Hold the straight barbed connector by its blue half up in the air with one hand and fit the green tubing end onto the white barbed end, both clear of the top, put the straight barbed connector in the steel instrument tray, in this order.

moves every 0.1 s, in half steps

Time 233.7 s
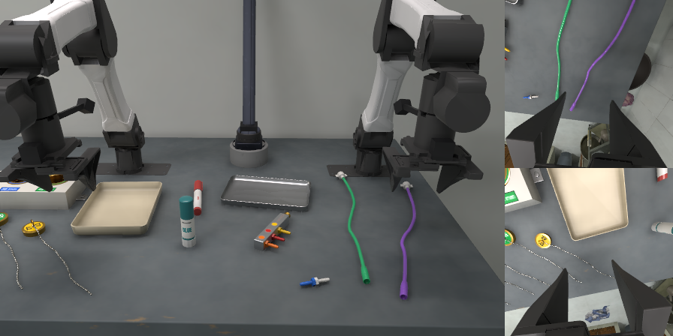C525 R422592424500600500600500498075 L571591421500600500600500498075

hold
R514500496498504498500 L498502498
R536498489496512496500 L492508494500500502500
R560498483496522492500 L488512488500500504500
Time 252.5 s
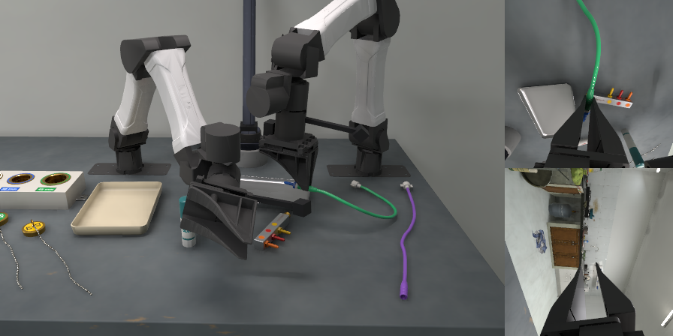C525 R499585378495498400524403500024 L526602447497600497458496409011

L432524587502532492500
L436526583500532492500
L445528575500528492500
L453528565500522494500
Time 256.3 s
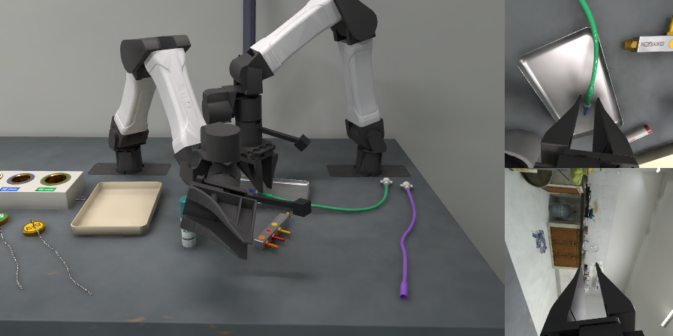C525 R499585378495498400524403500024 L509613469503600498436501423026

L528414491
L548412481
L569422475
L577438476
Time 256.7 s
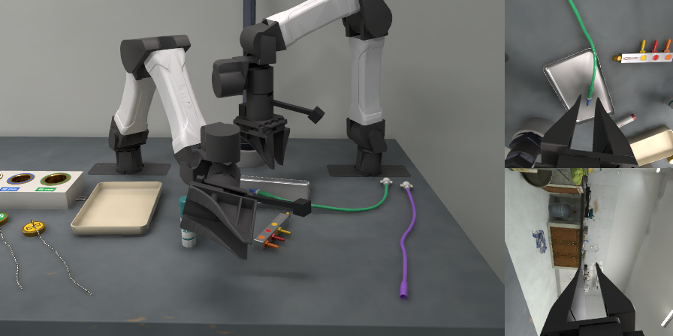C525 R499585378495498400524403500024 L516598466503600498436501423026

L556460483
hold
hold
hold
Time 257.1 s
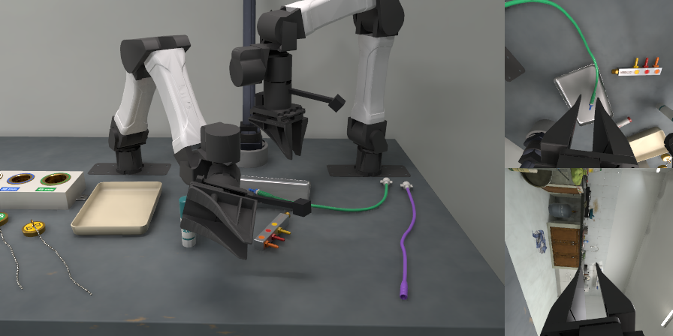C525 R499585378495498400524403500024 L523593464503600498436501423026

hold
hold
hold
hold
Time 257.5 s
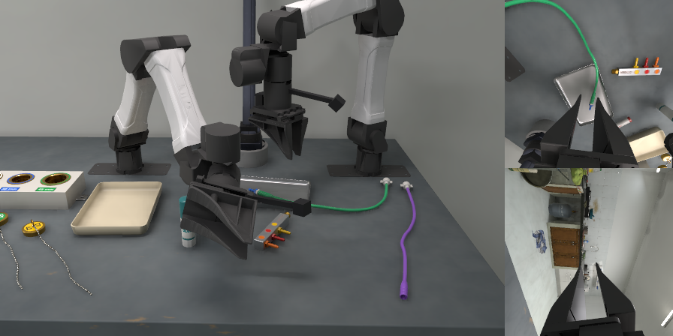C525 R499585378495498400524403500024 L523593464503600498436501423026

hold
hold
hold
hold
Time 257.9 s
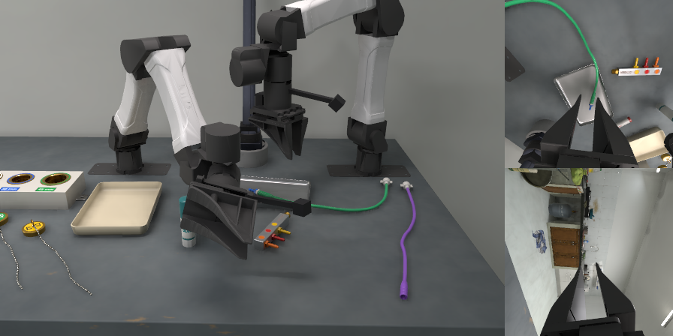C525 R499585378495498400524403500024 L523593464503600498436501423026

done
